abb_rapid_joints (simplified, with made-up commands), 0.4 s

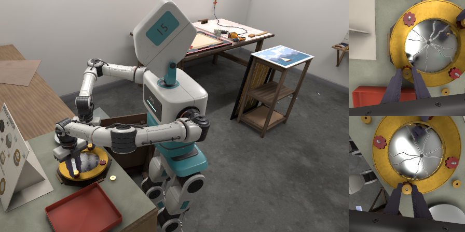R joints 94 38 -100 108 -89 82 4, 426 -145 80, 0 0 -100, 91 -41 0, 25. L joints 100 6 -111 70 107 -75 -6, 523 16 80, 0 0 -100, -91 -42 0, 26. Torso joints 381. Base. Camera 533 903 969, -41 -72 -56, -89 45 7
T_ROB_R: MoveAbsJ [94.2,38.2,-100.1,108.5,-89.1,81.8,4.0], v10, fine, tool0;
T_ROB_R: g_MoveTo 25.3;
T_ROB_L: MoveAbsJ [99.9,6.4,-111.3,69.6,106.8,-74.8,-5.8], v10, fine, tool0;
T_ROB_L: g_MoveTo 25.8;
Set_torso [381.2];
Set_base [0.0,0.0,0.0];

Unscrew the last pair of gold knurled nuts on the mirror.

T_ROB_R: MoveAbsJ [94.8,38.2,-100.7,108.7,-89.1,81.2,-49.3], v10, fine, tool0;
T_ROB_R: g_MoveTo 0.3;
T_ROB_L: MoveAbsJ [102.1,5.5,-114.9,70.1,109.9,-72.9,48.1], v40, fine, tool0;
T_ROB_L: g_MoveTo 0.0;
Set_base [-0.1,0.0,0.0];
